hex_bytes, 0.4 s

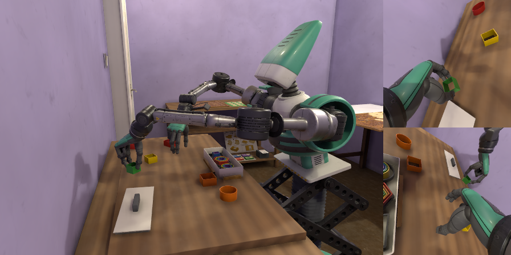R -56 363 1095, -2 100 -1, -43 -2 -90, 80, tips 15 -1 125, 24 95 125, 7 95 125, -10 40 66, -22 39 59. L -224 360 906, -1 100 1, 81 1 -58, 32, tips 14 -20 124, 24 -67 125, 6 -68 126, -10 -43 56, -22 -42 51. Base. Camera 1282, -1 24 97, 100 3 0

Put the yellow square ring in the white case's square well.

4368EA81381D811BB7299800800800800800800800800800800800800800800800C0A9798098057F9665D2A800800800800800800800800800800800800800800800800800800
